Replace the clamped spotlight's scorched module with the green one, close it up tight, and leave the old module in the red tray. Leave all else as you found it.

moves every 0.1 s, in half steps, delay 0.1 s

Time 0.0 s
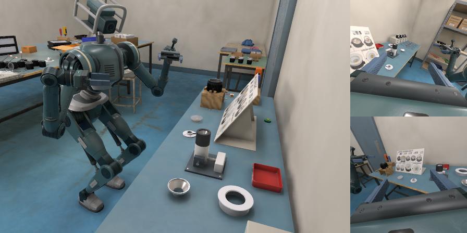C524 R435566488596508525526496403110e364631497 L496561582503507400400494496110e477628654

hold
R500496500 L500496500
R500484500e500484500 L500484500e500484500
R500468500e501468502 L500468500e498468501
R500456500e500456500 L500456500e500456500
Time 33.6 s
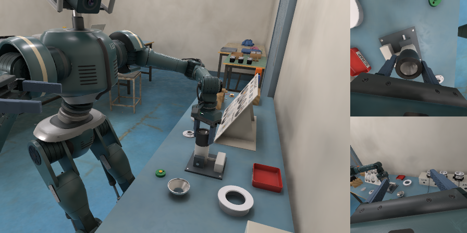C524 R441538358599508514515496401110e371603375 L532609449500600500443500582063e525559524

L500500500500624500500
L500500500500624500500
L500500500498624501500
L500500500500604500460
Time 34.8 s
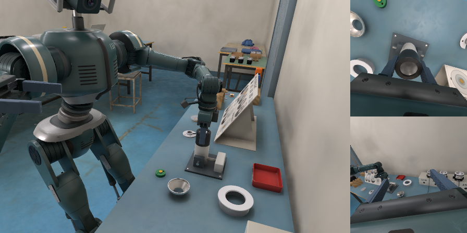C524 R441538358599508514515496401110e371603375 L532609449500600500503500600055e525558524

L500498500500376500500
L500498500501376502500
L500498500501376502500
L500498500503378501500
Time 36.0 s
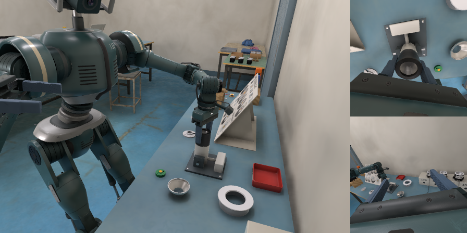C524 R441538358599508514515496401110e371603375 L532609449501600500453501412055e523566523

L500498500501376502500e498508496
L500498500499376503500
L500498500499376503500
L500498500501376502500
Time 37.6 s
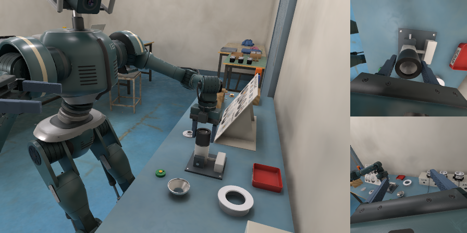C524 R441538358599508514515496401110e371604375 L532609449500600500585500447063e522570522

L501502502498616501500
L500500500498624501500
L500500500500624500500
L500500500499624498500
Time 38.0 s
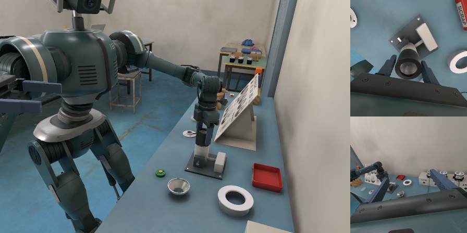C524 R441538358599508514515496401110e371604375 L532609449500600501515501401063e523567523

L500500500498622501500
L500500500498624501500
L500500500498624501500
L498502501500622500500
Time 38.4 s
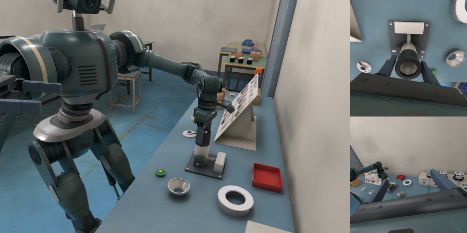C524 R441538358599508514515496401110e371603375 L532609449500600500432500426063e524564523

L500500500500624500500
L502500499497624499500
L501500502498624501500
L500500500500624500500
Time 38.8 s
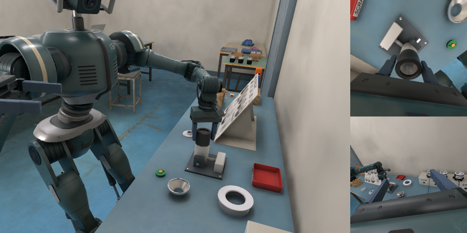C524 R441538358599508514515496401110e371603375 L532609449500600500400500496063e524562524

L500500500500624500500
L500500500498624501500
L500500500498624501500
L500500500500626500500
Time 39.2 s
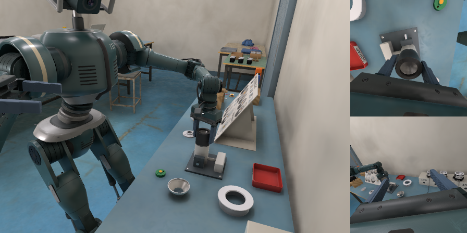C524 R441538358599508514515496401110e371603375 L532609449500600500434500575063e525560524

L500500500500624500500
L500500500498624501500
L500500500498622501500
L500500500499620498460
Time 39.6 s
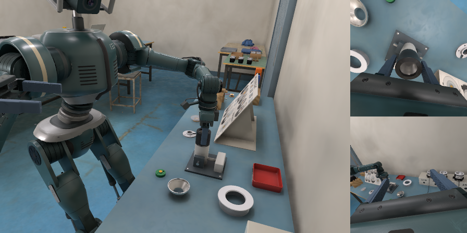C524 R441538358599508514515496401110e371603375 L532609449500600500518500598063e525558524

L500500500499582498460
L500500500500536500460
L500500500500508500490
L500500500500498500490
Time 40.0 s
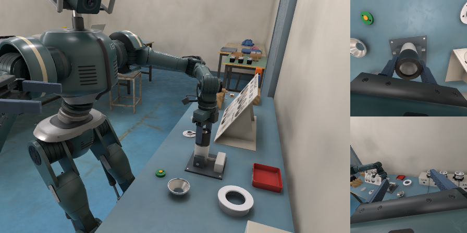C524 R441538358599508514515496401110e371603375 L531609449500600500562500578055e526557524

L500498500501458502490
L500498500500412500500
L500498500500384500500
L500498500501378502500
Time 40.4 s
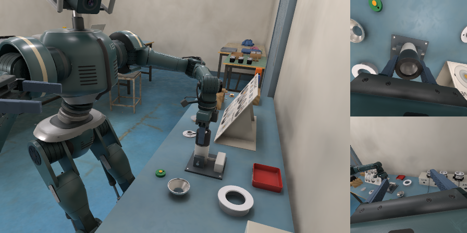C524 R441538358599508514515496401110e371604375 L532609449500600500526500597055e525557524

L500498500501376502500
L500498500501376502500
L500498500501376502500
L500498500501376502500
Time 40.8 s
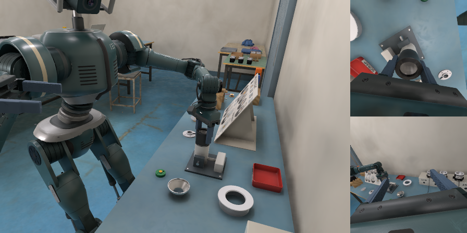C524 R441538358599508514515496401110e371603375 L532609449501600500440501580055e525559524

L500498500501378502500
L500498500501378502500
L500498500501374502500e499504498
L500498500501376502500
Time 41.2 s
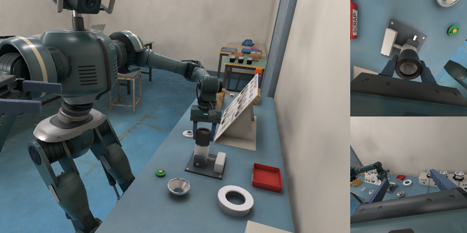C524 R441538358599508514515496401110e371603375 L532609449501600500400501493055e524562524

L500498500501376502500
L500498500501376502500
L500498500501376502500
L500498500501376502500
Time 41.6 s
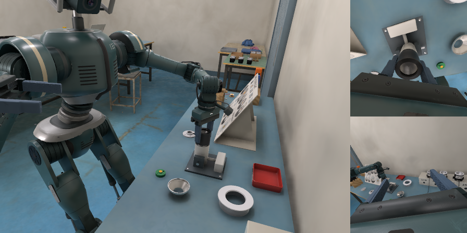C524 R441538358599508514515496401110e371603375 L532609449501600500435501424055e524563524

L500496500501376502500
L500496500501378502500
L500496500501378502500
L500496500501376502500
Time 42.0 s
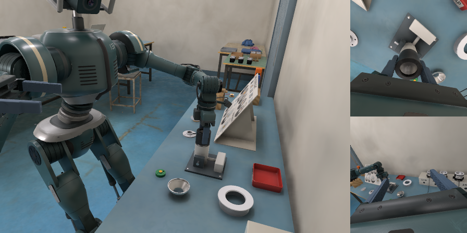C524 R441538358599508514515496401110e371603375 L532609449501600500529500404055e523567523

L500496500500376500500
L500496500500378500500
L500498500500416500500
L500498500500464500500
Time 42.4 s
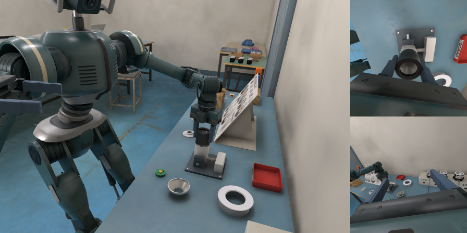C524 R441538358599508514515496401110e371603375 L532609449500600500588500453055e522570522

hold
hold
L500498500500500500510
L500498500500500500508
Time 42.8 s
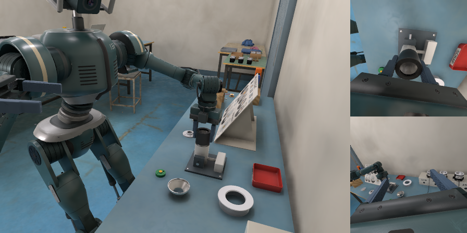C524 R441538358599508514515496401110e371603375 L532609449500600500590500457055e522571522

hold
hold
L500500500501504502500
L500500500500538500500
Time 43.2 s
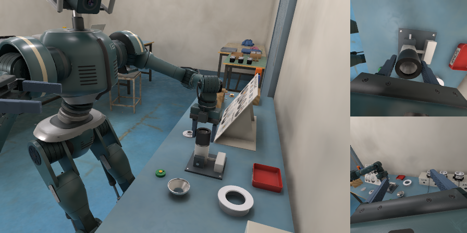C524 R441538358599508514515496401110e371603375 L532608449500600500590500457063e522570522

L500500500498582501500
L500500500498608501500
L500500500500616500500
L500500500500616500500
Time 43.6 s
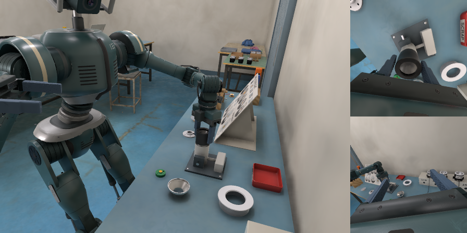C524 R441538358599508514515496401110e371604375 L532608449500600500540500409063e523568523

L500500500498616501500
L500500500498616501500
L500500500499618498500
L500500500499616498500
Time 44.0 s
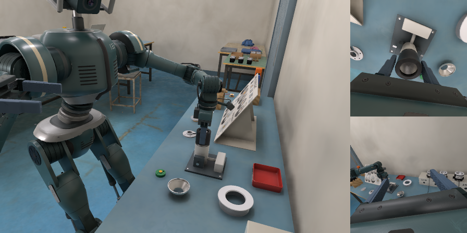C524 R441538358599508514515496401110e371603375 L532608449500600500458500409063e524565523

L498502501500616500500
L500500500498618501500
L502500499498618501500
L500500500500616500500
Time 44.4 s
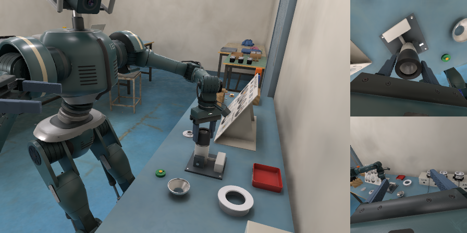C524 R441538358599508514515496401110e371603375 L532609449500600500408500461063e524563524

L500500500500616500500
L500500500498616501500
L500500500498618501500
L500500500500618500500
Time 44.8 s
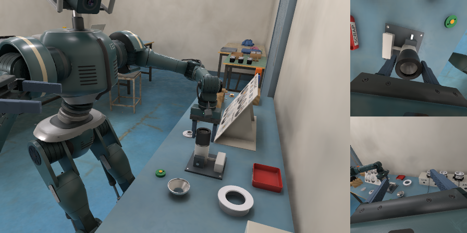C524 R441538358599508514515496401110e371603375 L532609449500600500410500543063e525560524

L500500500499616498500
L500500500500618500500
L500500500500616500500
L500500500500616500500
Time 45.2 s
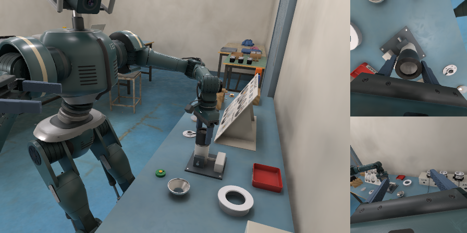C524 R441538358599508514515496401110e371603375 L532609449500600500472500596063e525558524

L500500500498614501460
L500500500498578501460
L500500500500534500460
L500500500500506500490
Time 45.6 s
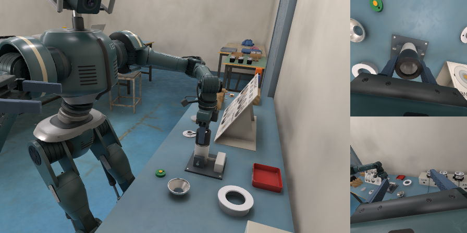C524 R441538358599508514515496401110e371603375 L532609449500600500538500592056e526557524

L500500500500496500490
L500500500500462500490
L500498500500418500500
L500498500502390499500
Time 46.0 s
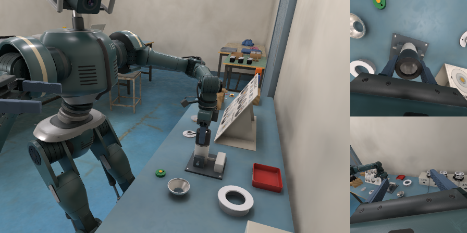C524 R441538358599508514515496401110e371603375 L532609449500600500521500598055e525557524

L500498500502384499500
L500498500503382501500
L500498500503382501500
L500498500503382501500
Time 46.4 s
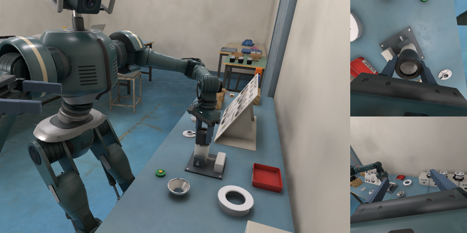C524 R441538358599508514515496401110e371603375 L532609449500600499432501574055e525560524

L500498500501384502500
L500498500501384502500
L500498500501384502500
L500498500501384502500
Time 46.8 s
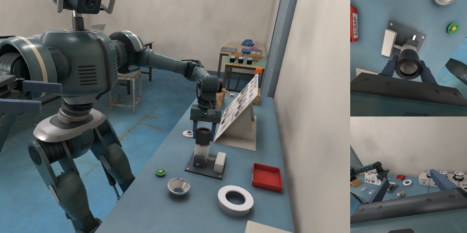C524 R441538358599508514515496401110e371603375 L532609449501600499400501509055e525561524

L500498500501384502500
L500498500501382502500
L500498500501382502500e498504496
L500498500501382502500
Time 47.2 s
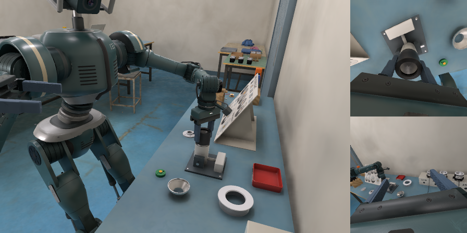C524 R441538358599508514515496401110e371603375 L532608449501600500434501425055e524564524

L500498500499382503500
L500498500499382503500
L500498500499384503500
L500498500499384503500
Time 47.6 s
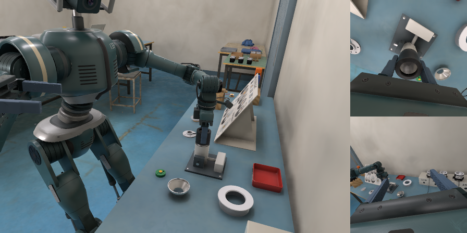C524 R441538358599508514515496401110e371603375 L532608449501600500503500400055e523565523

L500498500501384502500
L500498500500382500500
L500498500500386500500
L500496500500422500500
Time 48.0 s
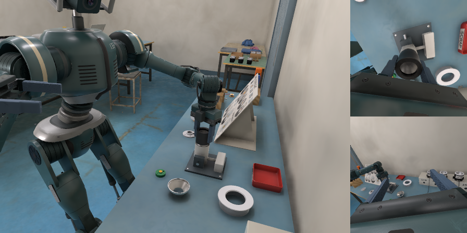C524 R441538358599508514515496401110e371603375 L532608449500600500583500444055e522569522

L500496500500466500500
hold
hold
L500484500
